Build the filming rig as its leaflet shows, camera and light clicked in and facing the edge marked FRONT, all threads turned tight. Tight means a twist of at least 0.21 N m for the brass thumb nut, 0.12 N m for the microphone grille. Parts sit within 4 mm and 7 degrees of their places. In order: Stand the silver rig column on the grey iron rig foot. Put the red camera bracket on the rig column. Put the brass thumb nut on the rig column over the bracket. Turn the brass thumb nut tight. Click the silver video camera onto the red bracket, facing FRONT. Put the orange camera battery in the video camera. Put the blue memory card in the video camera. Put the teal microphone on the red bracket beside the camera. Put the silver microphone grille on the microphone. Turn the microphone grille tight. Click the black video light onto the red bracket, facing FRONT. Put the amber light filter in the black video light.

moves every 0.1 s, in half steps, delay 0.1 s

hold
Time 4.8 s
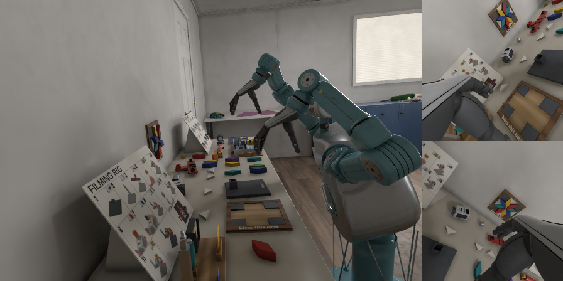C511 R535532550500600500404500527096t515488623i521606624m504606625e590519600 L548555460500600500596500473096t515512623i523394624m506394625e599552404

hold
Li501500500
Li502500500m501500500
Li502500500m502500500
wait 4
L496500499i501502501
L477500492t500495501i501509501m500506500
L454500484t500489501i500514501m500512500
L427500475t500488501i500512500m500512500
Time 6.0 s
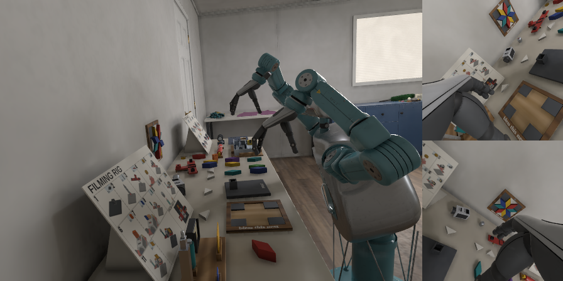C511 R535532550500600500404500527096t515488623i521606624m504606625e590519600 L545555459500600500596500473095t515509624i524401626m506397625e599552404

L407502470500498500500t500487500i500510500m500512500
L399506467t500488500i500511500m500512500
L399514467t500488500i500511500m500512500
L409538468t500488500i500511500m501512500
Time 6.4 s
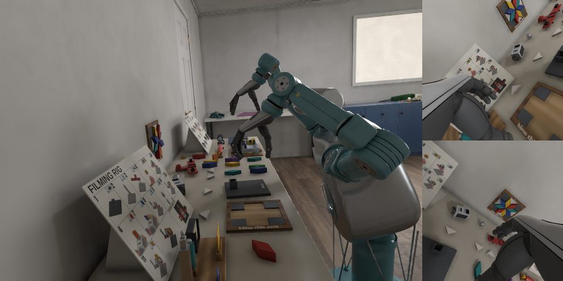C511 R535532550500600500404500527096t515488623i521606624m504606625e590519600 L526555453501600500596499473063t515493624i524416626m506414625e594548406

L420566474t500490500i500505500m501510500
L434586479500498503500t500497500i500504500m500505500
L446594481t500498500m500503500
L454596484t500498500i500503500m500502500
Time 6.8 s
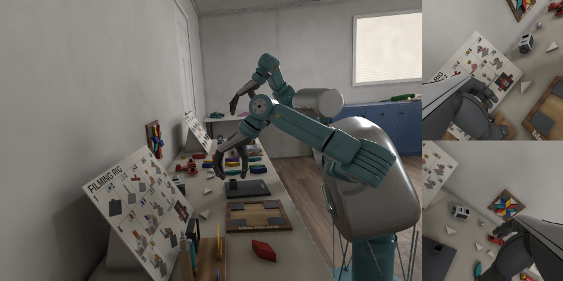C511 R535532550500600500404500527096t515488623i521606624m504606625e590519600 L510570447500600500597500474044t515483624i524424626m507424625e587553405

L460594487t501486497i499508498m500508498e474576492
L467578491t500498500i500502500m500501500e487548496
L477558495i500498500m500498500e499516499
L489532497e504500498
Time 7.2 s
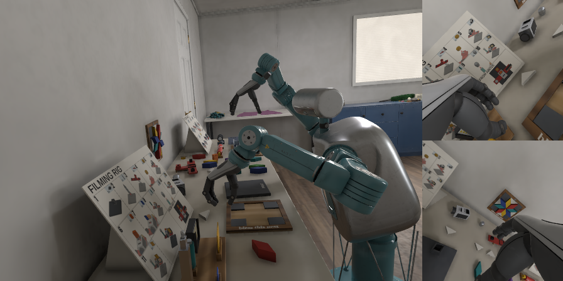C511 R535532550500600500404500527096t515488623i521606624m504606625e590519600 L502587445500600500597500474031t516475623i523430625m507429624e582568403

Le504500498
hold
hold
Le500498500
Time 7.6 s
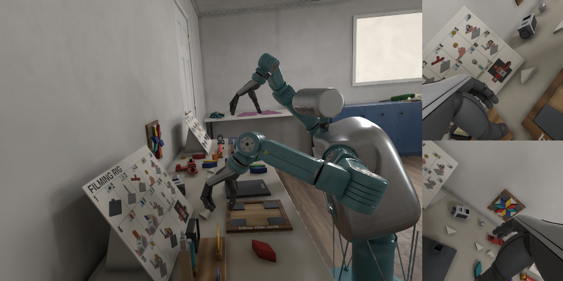C511 R535532550500600500404500527096t515488623i521606624m504606625e590519600 L501591444500600500597500474040t515480624i524426625m507425625e583568403

R503492500 L501492499e500496500
R503484500e493498496 L501482499e494498500
R504472498e490494493 L503472500e483512503
R504464498501500501500e494482492 L501464499e468536511
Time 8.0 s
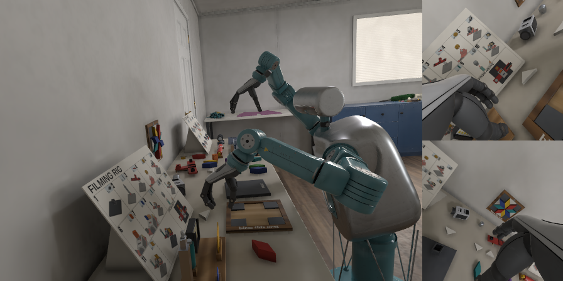C511 R536530550500600500404500527096t515488623i521606624m504606625e590519599 L501588444500600500597500474040t515480624i524426625m507425625e582568403

R504456498e503472489 L503456497e464534518
R501448499e505468483 L500448500e469508521
R500444500e508466480 L501444501e478484518
R500450500e508466486 L501450501499500501500e489472512
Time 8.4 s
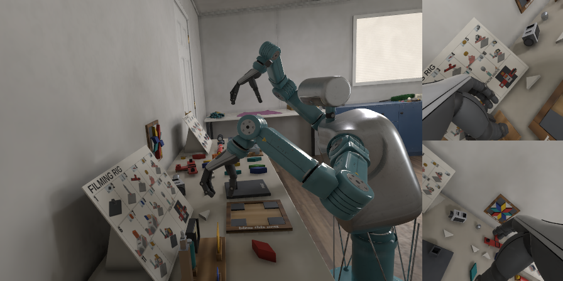C511 R537519550499600501404499527096t515488623i521606624m504606625e590513596 L501578444500600501597501474040t515480624i524426625m507425625e576572406

R500456500e508466488 L500454500e496468510
R500458500e510464490 L499458499e497464509
R500456500e510464490 L500456500e497462509
R500456500e510464490 L500456500e500462508
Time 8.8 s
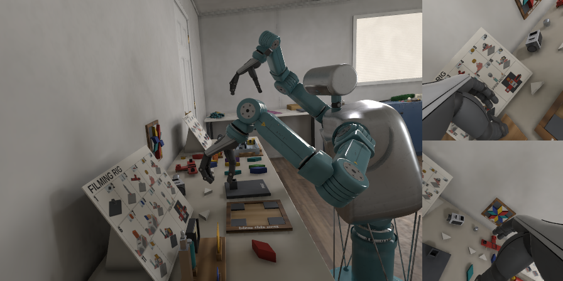C511 R537509550500600501404499527096t515488623i521606624m504606625e592505593 L501568444499600500597501474040t515480624i524426625m507425625e574565409

R500456500e510462490 L500456500e500460508
R500456500e511462488 L500456500e502460507
R499456499e510464487 L500456500e500460508
R497456500e510464487 L499456501e500458508
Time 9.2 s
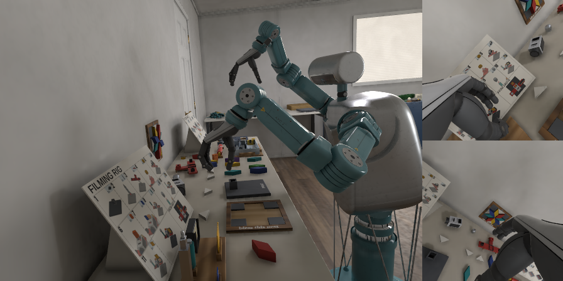C511 R537499550500600501404499527096t515488623i521606624m504606625e594497590 L502558444499600500597501474040t515480624i524426625m507425625e574557411

R499454501e511460486 L499456501e500456508
R500456500e510462487 L500456500e502458507
R499456499e510462487 L500456500e502458507
R497458500e510462487 L499458501e502456507
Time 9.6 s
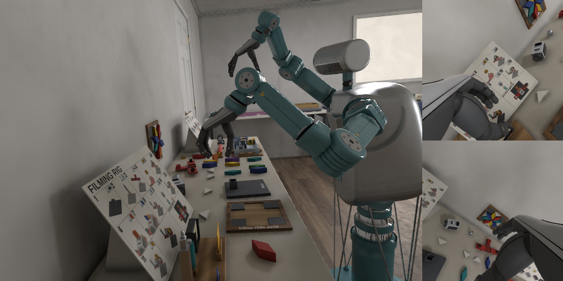C511 R537489550500600501404499527096t515488623i521606624m504606625e596488587 L502548444499600500597501474040t515480624i524426625m507425625e574548413

R497458500e510464487 L497458500e500458508
R497458500e508464486 L497456500500500500500e500458508
R497458500e508464486 L500458500e500456508
R497464503e505466489 L500464500e503460506
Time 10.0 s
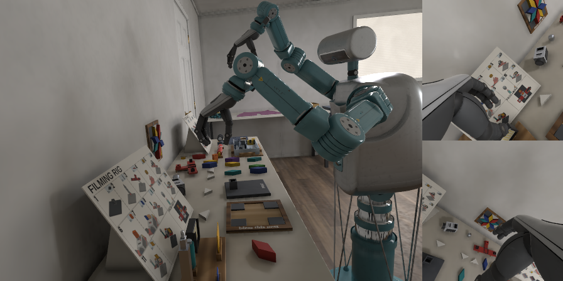C511 R536480550500600501404499527096t515488623i521606624m504606625e598480584 L501539444499600500597501474040t515480624i524426625m507425625e574538414

R497472500e501474493 L499474501e504466504
R496482502499500499500e497486494 L497484500e503476506
Re496496496 L497492500499500499500
hold
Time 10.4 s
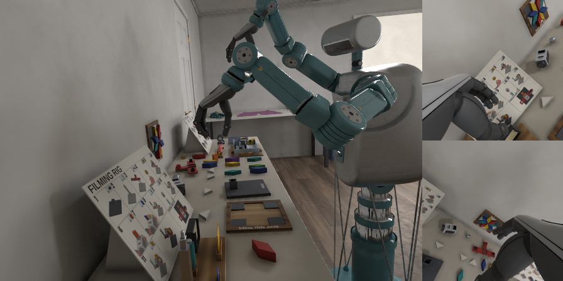C511 R536475550500600500404500527096t515488623i521606624m504606625e598475582 L501534444499600500597501474040t515480624i524426625m507425625e575531416

hold
hold
hold
R500498500
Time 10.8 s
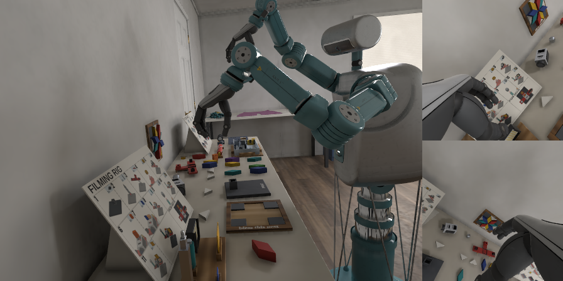C511 R535475550500600500404500527096t515488623i521606624m504606625e598475582 L501534444500600499597500474040t515480624i524426625m507425625e574531416

L500500500 B505505507
B514516521
B524527536
B531535547
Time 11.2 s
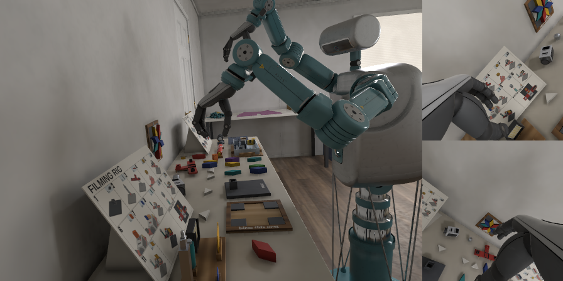C511 R530475543500600500403500523096t515488623i521606624m504606625e593475578 L500533435500600499598500478040t515480624i524426625m507425625e574531412

B533539551
B531536547
B524527537
B514515521
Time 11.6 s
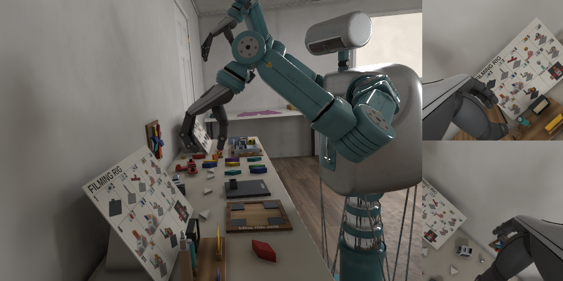C511 R510475510500600500400500508096t515488623i521606624m504606625e568475555 L496534399500600500600500493040t515480624i524426625m507425625e574531388

L504494507500500500500
hold
hold
hold
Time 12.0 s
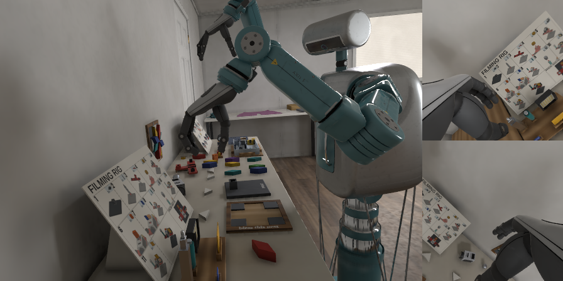C511 R508475506500600500400500506096t515488623i521606624m504606625e563475549 L497533395500600500600500495040t515480624i524426625m507425625e574531382

hold
hold
hold
L500500500
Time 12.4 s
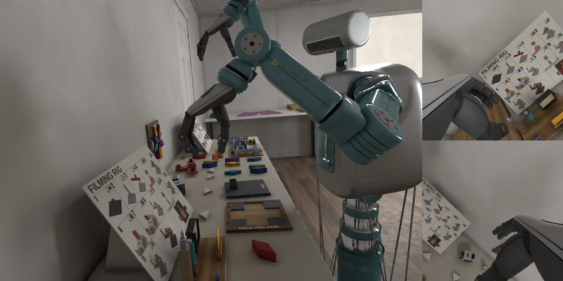C511 R508475506500600500400500506096t515488623i521606624m504606625e563475549 L497534395500600500600500495040t515480624i524426625m507425625e574531382

hold
hold
R506516517500504500500e487510534 L490516493
R512536536500506500500e473520571 L477536486
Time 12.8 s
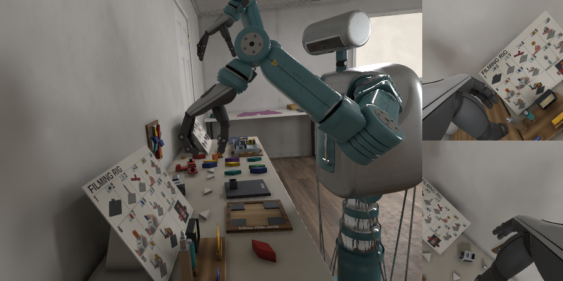C511 R508475506500600500400500507096t515488623i521606624m504606625e563475549 L496534394500600500600500495040t515480624i524426625m507425625e574531382

R516558559500510500500e470528601 L463556481
R521570570500512500500e480528614 L457568476
R526576574499512499500e494522616 L455574471500498500500
R527578576500512497500e511514613 L455576471
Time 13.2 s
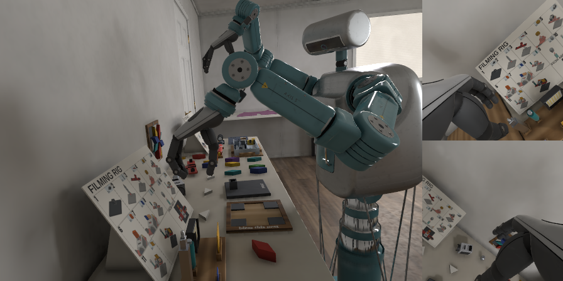C511 R512488518499600500401499514096t515488623i521606624m504606625e558480569 L488547390501600500600499495040t515480624i524426625m507425625e573535384

R526578577500514497500e524506606 L460574475
R526578577501514499500e533502598 L467572480
R527578576500514500500e543496591 L476560485
R527578576499514499500e543506585 L486548492
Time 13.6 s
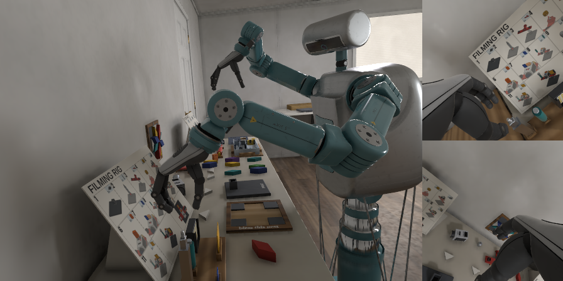C511 R518505535499600500403499524096t515488623i521606624m504606625e562482592 L480563385501600500600499496040t515480624i524426625m507425625e571539387

R526578577500512497500e534526577 L494528497
R524578576501512499500e529540571 L499510499
R524578576500514500500e530546567
R526578577500514500500e537546566 L500498500
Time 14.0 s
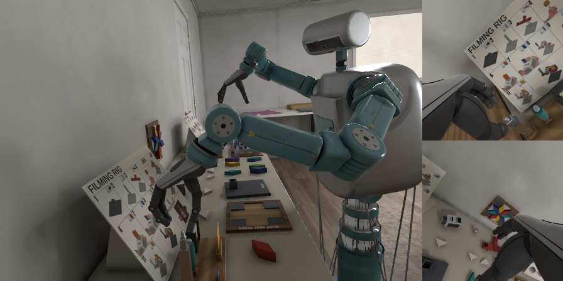C511 R523522551500600500406500534096t515488623i521606624m504606625e570487609 L479567384501600500600499496040t515480624i524426625m507425625e570541388

R526578577501514499500
R524578576501514499500
R524578576500514500500
R526578577500514500500
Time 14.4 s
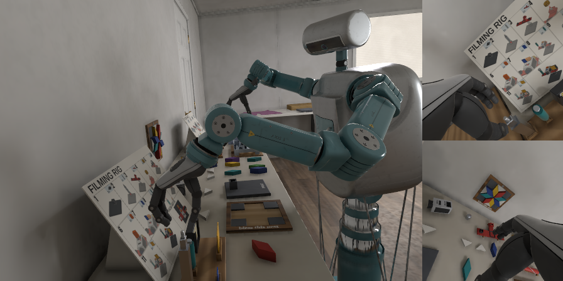C511 R528537566500600500409500542096t515488623i521606624m504606625e579498623 L479568384501600500600499496040t515480624i524426625m507425625e570541388

R526576577500514500500
R526578577501514499500
R524578576501512499500
R524578576500512500500
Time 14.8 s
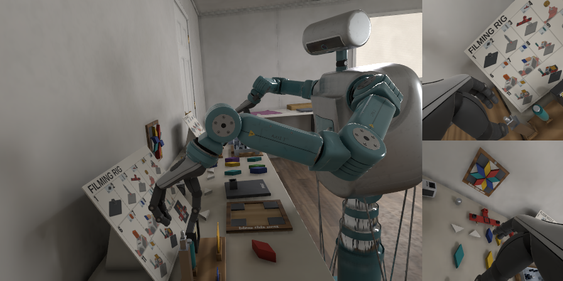C511 R535556585500600500415500553096t515488623i521606624m504606625e592509633 L479567384500600500600500496040t515480624i524426625m507425625e570541388

R524576576500514500500
R524574573500514500500
R520562560500512500500
R515544545500508500500
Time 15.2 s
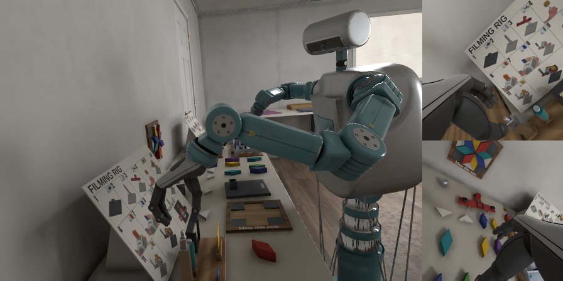C511 R539571599500600500420500560096t515488623i521606624m504606625e608517639 L479567384500600500600500496040t515480624i524426625m507425625e570541388

R508524524
hold
hold
R500500500
L500504500
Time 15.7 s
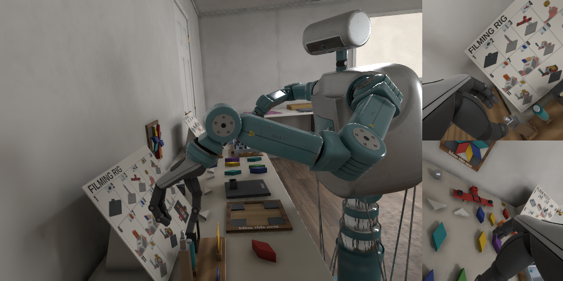C511 R541577605500600500422500562096t515488623i521606624m504606625e613519640 L479567384500600500600500496040t515480624i524426625m507425625e570541388

L500520500
L500538500499498501500
L500552500
L501558499
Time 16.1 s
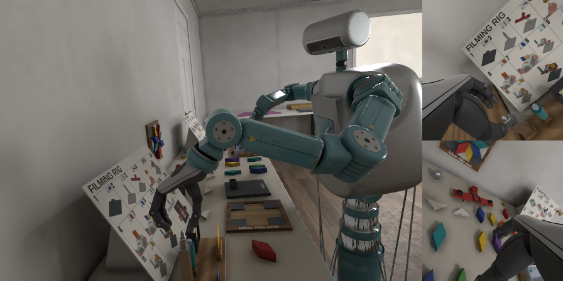C511 R541577605500600500422500562096t515488623i521606624m504606625e614519640 L479572384500600500600500496040t515480624i524426625m507425625e571543388

L501558499
L499552499
L499542499
L500532500
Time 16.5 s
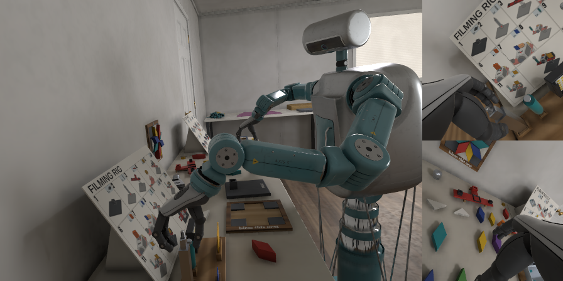C511 R541577605500600500422500562096t515488623i521606624m504606625e614519640 L479583384500600500600500497040t515480624i524426625m507425625e573547389

L500518500
hold
hold
hold
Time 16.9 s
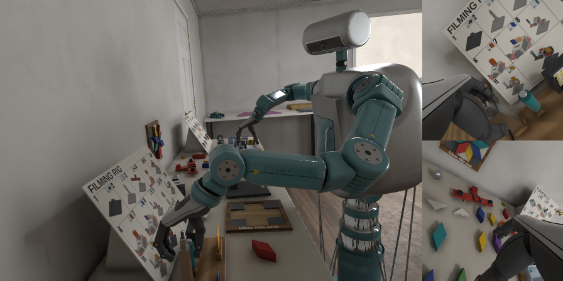C511 R541577605500600500422500562096t515488623i521606624m504606625e613519640 L479588384500600500600500497040t515480624i524426625m507425625e573549390

Lt500495500i500505500m500504500
hold
Lt500495500m500504500
Lt500496500i500505500m500504500
Lt500496500m500504500
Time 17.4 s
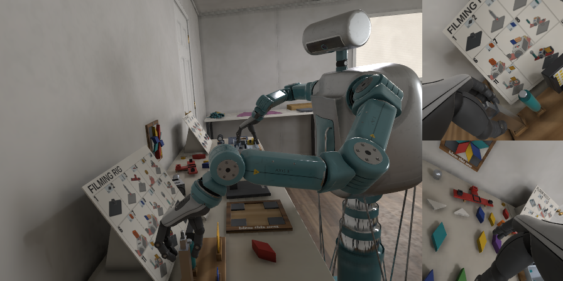C511 R541577605500600500422500562096t515488623i521606624m504606625e613519640 L479588384500600500600500497030t515475624i524431625m507430625e573549390

Lt500496500i500505500m500504500
Lt500496500i500505500m500504500
Lt500496500i500505500m500504500
Lt500496500i500505500m500504500
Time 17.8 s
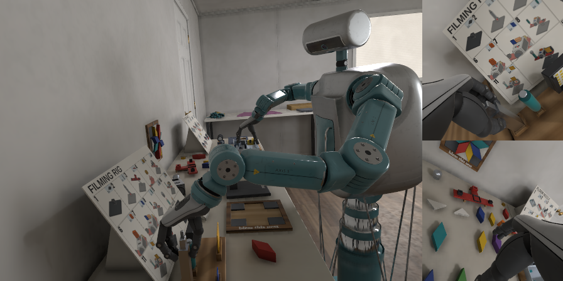C511 R541577605500600500422500562096t515488623i521606624m504606625e613519640 L479588384500600500600500497020t516471625i524437625m507435625e573549390

Lt500501500i500501500m500504500
Lm500505501
Lt500493498i500503499m500501499
Lt501483496i499507498m499503498
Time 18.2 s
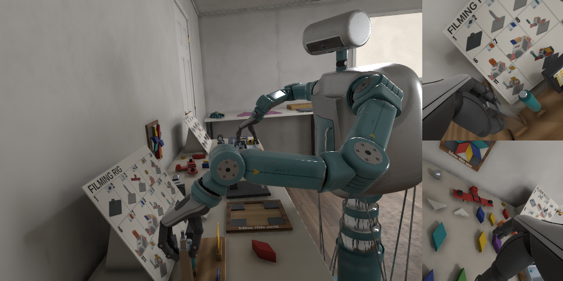C511 R541577605500600500422500562096t515488623i521606624m504606625e613519640 L479588384500600499600500497018t515472625i524438626m507439626e573549390

Lt502476493i498511497m499507496
L500494500t502477492i498512496m499510496
L500484500i498513495m500511495
L500472500
